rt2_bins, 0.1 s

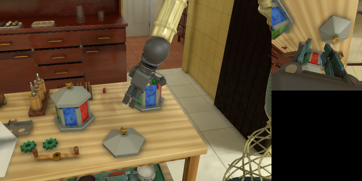R 721 -8 168, 36 -16 -92, 36 93 -2, 42. Camera 682 757 641, 3 -87 -50, -100 -3 0

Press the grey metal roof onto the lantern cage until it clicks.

0 136 143 124 128 128 149 159
